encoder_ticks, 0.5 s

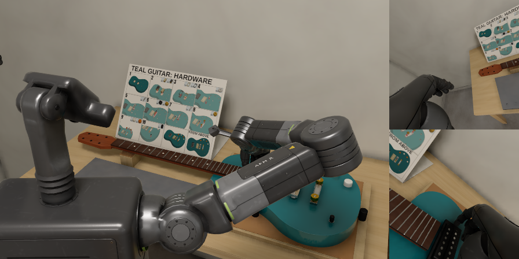R joints -17 115 10 118 65 -51 77, 463 -413 82, 0 0 -100, 91 -41 0, 48, tips 15 3 125, 15 90 126, 7 43 75, -10 40 66, -22 39 59. L joints 139 51 -68 94 96 -115 46, 389 269 460, 1 -1 -100, -100 0 -1, 96, tips 15 12 123, 21 -106 124, 4 -106 125, -13 -107 122, -28 -104 102. Torso joints 226. Base. Camera -529 -263 817, 86 2 -51, 1 -100 -2
1853,3362,2163,3390,2790,1463,2930,48,15,3,125,15,90,126,7,43,75,-10,40,66,-22,39,59,3624,2624,1274,3116,3138,736,2566,96,15,12,123,21,-106,124,4,-106,125,-13,-107,122,-28,-104,102,226,0,0,2048

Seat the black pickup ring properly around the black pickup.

1835,3357,2164,3388,2770,1471,2941,48,15,3,125,15,90,126,7,43,75,-10,40,66,-21,39,59,3624,2624,1274,3116,3137,736,2566,96,15,12,123,21,-106,124,4,-106,125,-13,-107,122,-28,-104,102,226,0,0,2048
